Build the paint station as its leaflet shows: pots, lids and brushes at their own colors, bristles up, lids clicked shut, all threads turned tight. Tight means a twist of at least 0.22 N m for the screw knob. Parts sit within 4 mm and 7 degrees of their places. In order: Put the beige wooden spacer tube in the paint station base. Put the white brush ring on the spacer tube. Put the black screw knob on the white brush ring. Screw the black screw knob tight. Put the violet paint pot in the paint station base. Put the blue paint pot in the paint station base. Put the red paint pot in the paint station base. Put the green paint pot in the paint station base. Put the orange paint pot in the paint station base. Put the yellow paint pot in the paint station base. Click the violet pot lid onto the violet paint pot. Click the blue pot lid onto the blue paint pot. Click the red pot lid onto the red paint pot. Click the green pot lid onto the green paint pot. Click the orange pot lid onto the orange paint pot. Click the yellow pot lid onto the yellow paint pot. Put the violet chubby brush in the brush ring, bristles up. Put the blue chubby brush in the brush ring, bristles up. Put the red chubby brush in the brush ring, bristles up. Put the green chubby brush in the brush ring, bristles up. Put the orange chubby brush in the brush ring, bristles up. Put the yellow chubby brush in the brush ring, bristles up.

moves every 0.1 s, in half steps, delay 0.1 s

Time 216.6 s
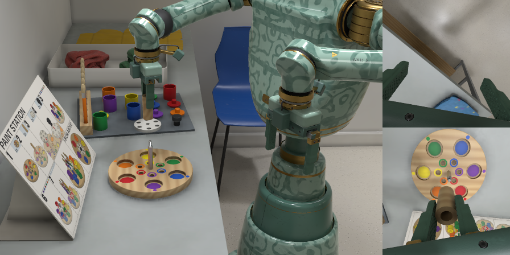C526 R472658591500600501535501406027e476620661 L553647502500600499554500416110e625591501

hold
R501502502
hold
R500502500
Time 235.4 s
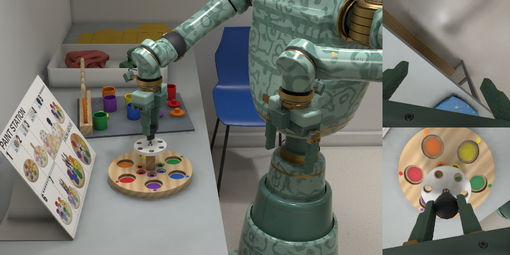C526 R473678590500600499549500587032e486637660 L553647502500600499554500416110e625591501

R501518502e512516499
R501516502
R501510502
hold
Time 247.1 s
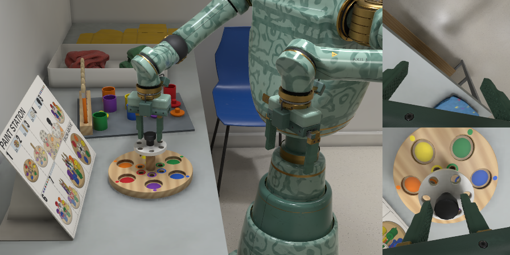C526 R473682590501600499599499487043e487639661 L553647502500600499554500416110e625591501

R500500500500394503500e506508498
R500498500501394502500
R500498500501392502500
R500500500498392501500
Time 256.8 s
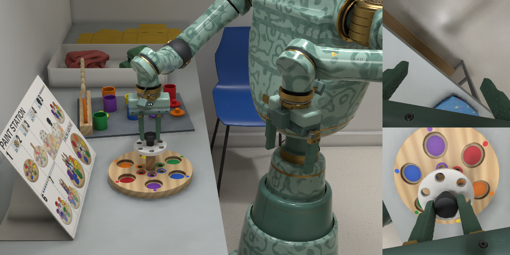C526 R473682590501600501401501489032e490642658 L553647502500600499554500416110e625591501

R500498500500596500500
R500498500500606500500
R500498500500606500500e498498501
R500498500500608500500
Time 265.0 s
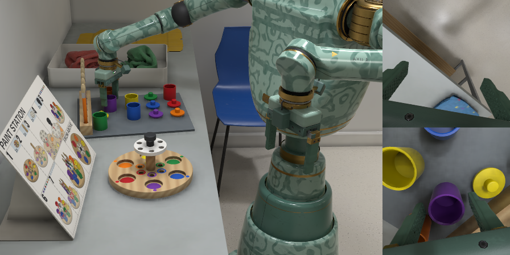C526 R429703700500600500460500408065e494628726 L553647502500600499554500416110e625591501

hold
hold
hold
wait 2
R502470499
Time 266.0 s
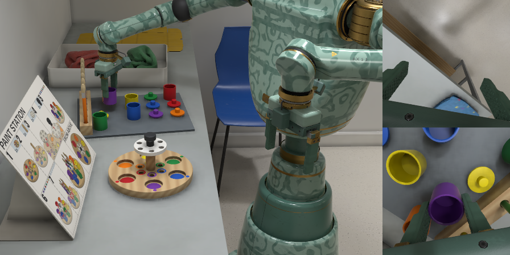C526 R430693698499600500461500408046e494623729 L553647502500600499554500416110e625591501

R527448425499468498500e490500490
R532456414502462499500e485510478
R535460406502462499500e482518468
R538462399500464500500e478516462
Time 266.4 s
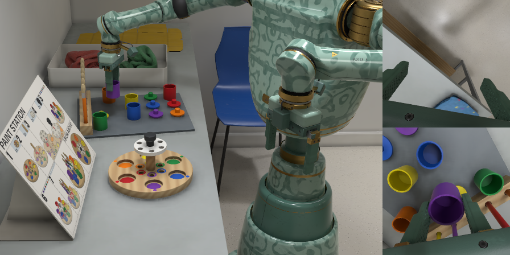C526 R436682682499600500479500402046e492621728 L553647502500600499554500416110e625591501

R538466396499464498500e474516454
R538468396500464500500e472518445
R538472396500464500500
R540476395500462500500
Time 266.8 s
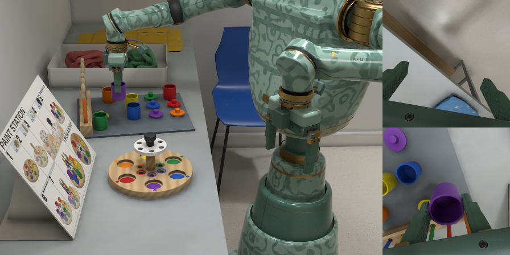C526 R444675661499600501506501400046e487625719 L553647502500600499554500416110e625591501

R540478395499462498500
R538480393499464498500
R538484393500464500500e479516415
R540484395500464500500e485514410
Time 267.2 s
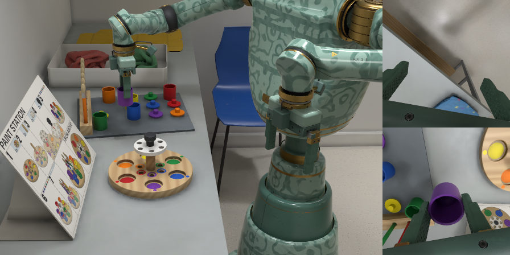C526 R452670639500600500532500405046e481627704 L553647502500600499554500416110e625591501

R540484395498464501500e487508409
R538482393498462501500e490502406
R540482395500462500500e495498403
R540478395500464500500e500494400
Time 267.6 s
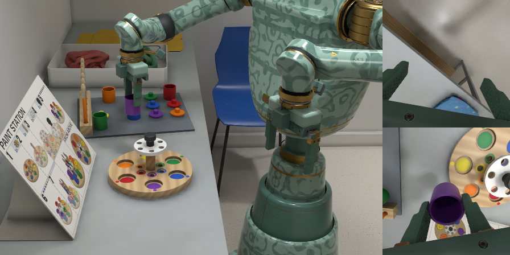C526 R460667616499600500556501417046e478629684 L553647502500600499554500416110e625591501

R540476395498464501500e508492400
R540476395497464500500e513488400
R539476398497462500500e519484401
R537482408498462501500e519478411
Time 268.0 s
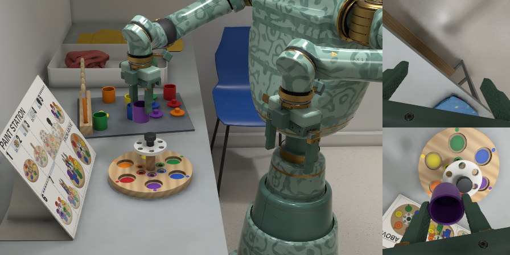C526 R467663594500600500576500435046e479627663 L553647502500600499554500416110e625591501

R533488416498464501500e522478421
R528500422498472501500e530488425
R525518432498480501500
R517558456
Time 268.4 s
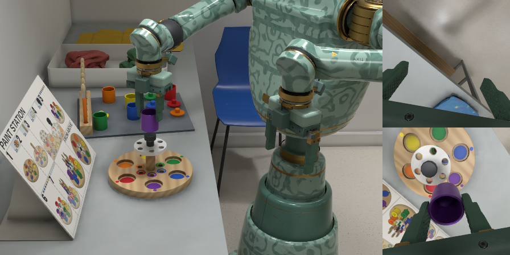C526 R474660576500600500590500456046e484623645 L553647502500600499554500416110e625591501

R506594482
R499612498
R498612501e535554503
R500602503e533544500
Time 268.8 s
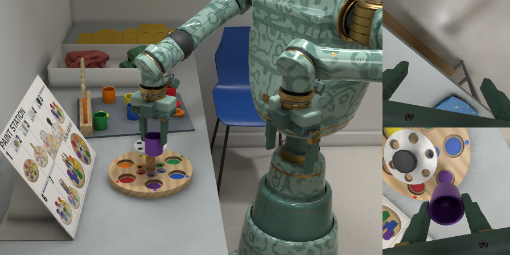C526 R476677570500600500592500460046e491630640 L553647502500600499554500416110e625591501

R500584503e523530500
R498550504
hold
hold
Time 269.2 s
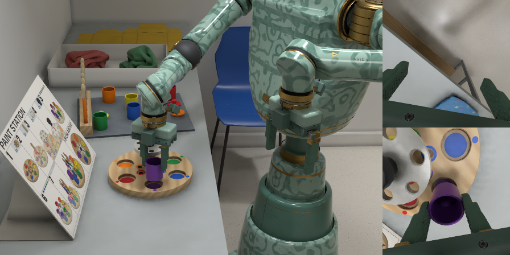C526 R477693570499600500592501460046e497636639 L553647502500600499554500416110e625591501

hold
hold
hold
R500500503
R500500503
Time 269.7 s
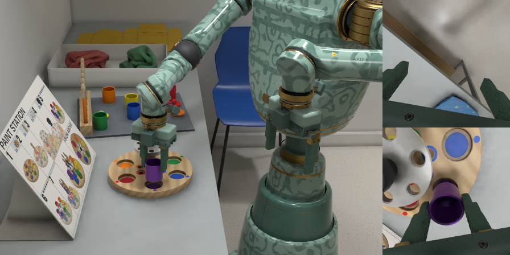C526 R476694570499600499592501460046e496637640 L553647502500600499554500416110e625591501

R500500503
R500500503502500499500
hold
R500498500
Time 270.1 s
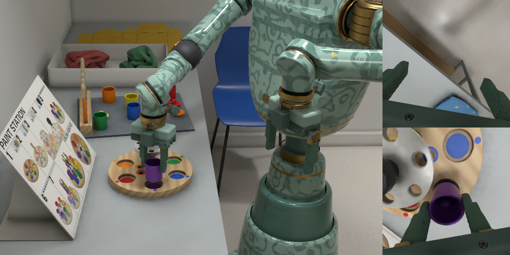C526 R476694570500600500592500460046e496637640 L553647502500600499554500416110e625591501

R500506500
R500518500499500498500
R500526500
R500524500
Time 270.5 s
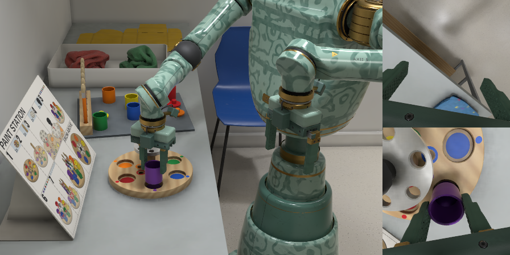C526 R476697570500600500592500460046e497637639 L553647502500600499554500416110e625591501

R500520500
R500518500
R501514502
R501506502
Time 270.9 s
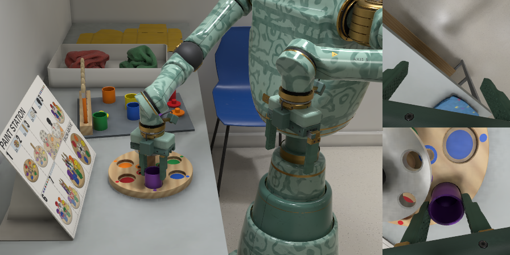C526 R476701570500600500592499460046e498637639 L553647502500600499554500416110e625591501

hold
hold
R500500500500500500513
hold
hold
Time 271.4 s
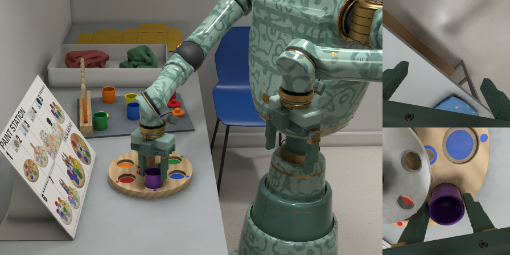C526 R476701570500600500592500460059e498638638 L553647502500600499554500416110e625591501

R501500502
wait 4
R500498500
hold
hold
hold
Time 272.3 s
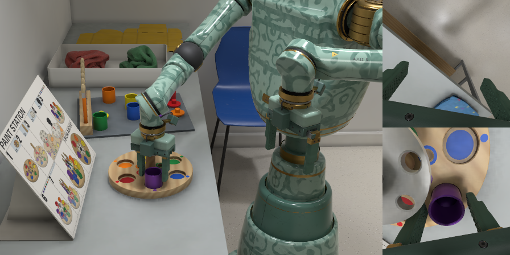C526 R476701570500600500592500460059e498638639 L553647502500600499554500416110e625591501

R500468500
R501434502
R501406502
R501394504
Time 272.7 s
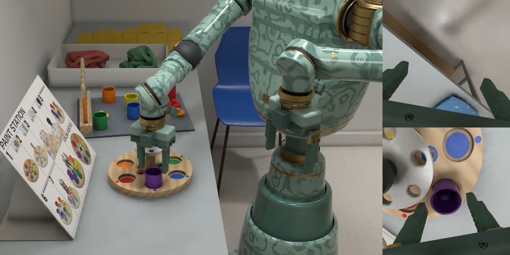C526 R476693570500600499592499460059e497637640 L553647502500600499554500416110e625591501

R495392519
R491404540
R483434572500506500500
R478462599502512499503
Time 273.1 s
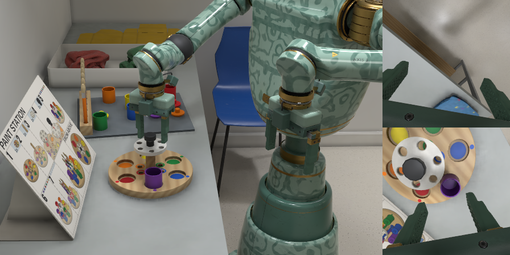C526 R475672575500600499592500460059e491633644 L553647502500600500554500416110e625591501

R477486613502512499500
R477496613502512499500
R476504615503512500500
R476504615503512500503e486502608
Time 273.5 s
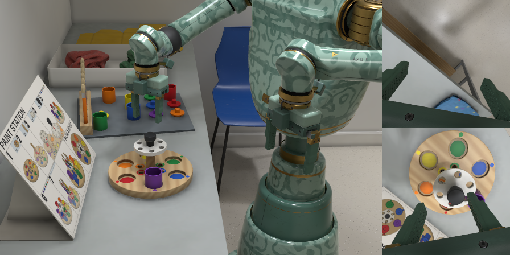C526 R470669598500600498587500452062e482634664 L553647502500600500554500416110e625591501

R476506615502512499500e496502608
R476506615502510499500e503498607
R476506615502510499500e509494605
R478506614502512499500e515492603
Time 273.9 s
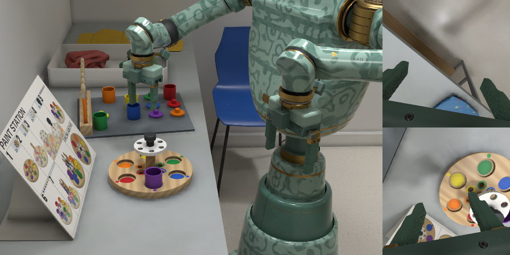C526 R465670621499600499584500445065e481634687 L553647502500600500554500416110e625591501

R478504614502512499500e522488602
R476504615503510500500
R476504615503510500500
R477506613500512500500
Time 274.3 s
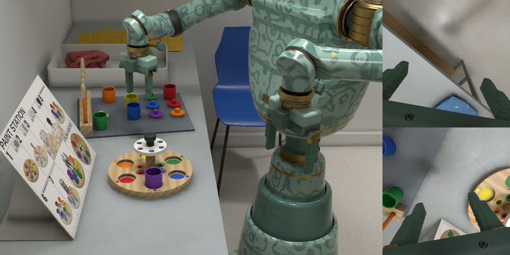C526 R461671645499600500579500439065e485632709 L553647502500600500554500416110e625591501

R477506613500512500500e541468587
R478508611502512499500e542464582
R478514611502512499500e541456575
R479524606500512500500e539454566
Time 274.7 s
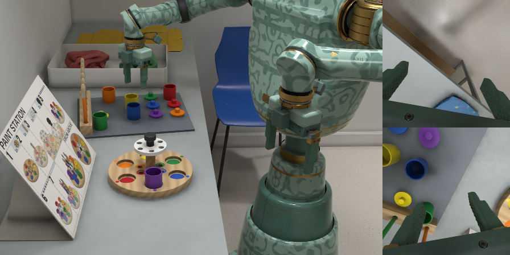C526 R456673668500600499573500432065e493625728 L553647502500600500554500416110e625591501

R483548585501508502500
R489572557
R494580528
R497572510500502500500
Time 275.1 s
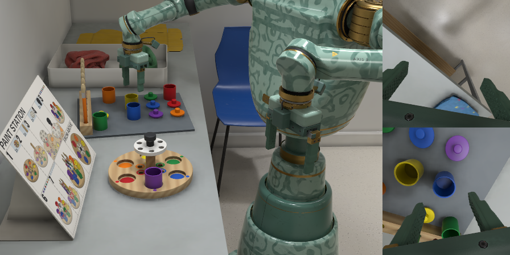C526 R452685684500600500570500429065e500620737 L553647502500600499554500416110e625591501

R501544502
hold
R502502499
hold
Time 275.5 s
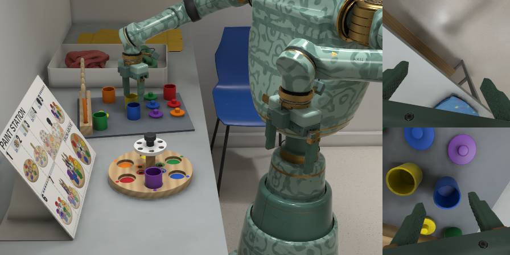C526 R453692685500600500570500428065e502626736 L553647502500600499554500416110e625591501

hold
hold
R500520497
R499540496
R499550498e511540481
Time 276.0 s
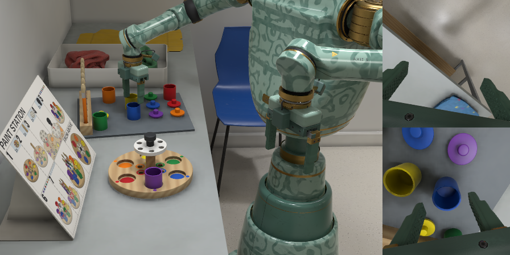C526 R452695684500600500570500428065e503627735 L553647502500600499554500416110e625591501

R500546500
R503530500
hold
hold
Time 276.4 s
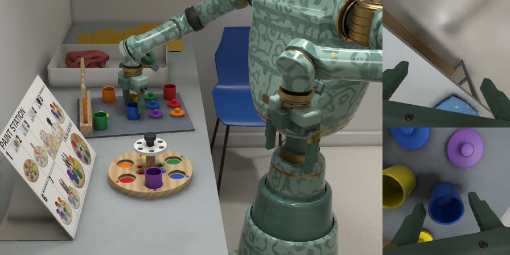C526 R452703684500600500570500428065e505634732 L553647502500600499554500416110e625591501

R500498500500500500476
hold
hold
R500500500
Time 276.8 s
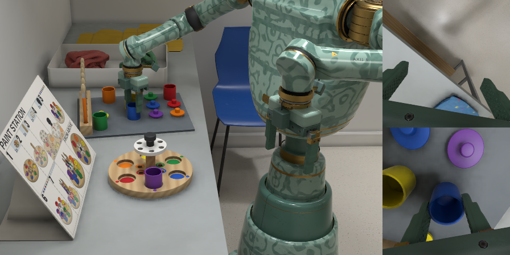C526 R452703684500600500570500428046e505634732 L553647502500600499554500416110e625591501

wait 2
R500472500
R500440500
R502412496
R507404487
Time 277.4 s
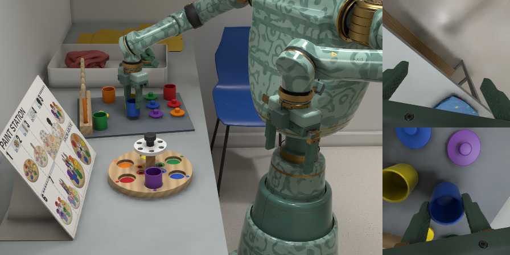C526 R452697684499600500570500428046e503630734 L553647502500600499554500416110e625591501

R517412461500504500500
R528428432500508500500e473494478
R535448412499514498500e468520459
R539462403499518498500e462528446
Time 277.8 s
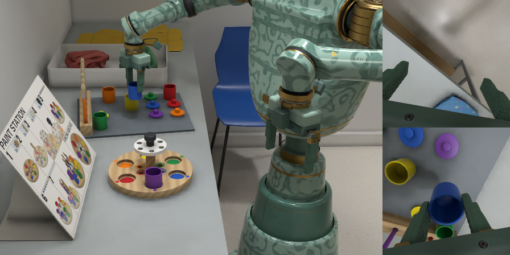C526 R455680676499600500567501426046e499622735 L553647502500600499554500416110e625591501

R539470401499518498500e461528437
R539474401500516500500e460526430
R540478399500516500500e459524423
R542482398499516498500e460518417
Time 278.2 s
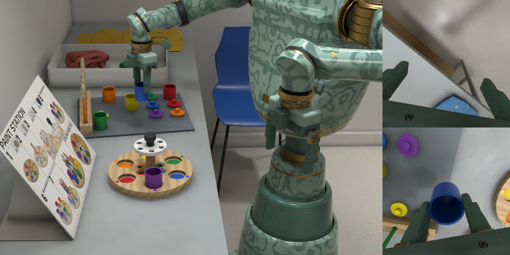C526 R463673656499600500558501418046e491628722 L553647502500600499554500416110e625591501

R541482397499516498500e462512413
R539484398497516500500e465508410
R540486399497516500500e468504408
R540486399499516498500e475500403
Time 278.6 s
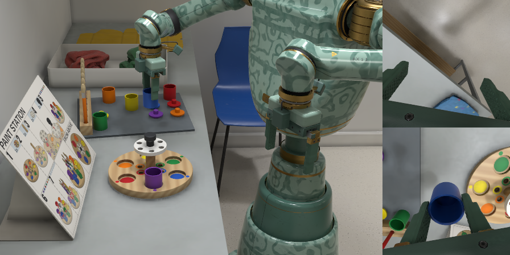C526 R472670634499600500548501412046e482630704 L553647502500600499554500416110e625591501

R540486399500516500500e481496401
R542488398498516501500e488496400
R543492400497516500500e495496400
R542494398497518500500e502496399
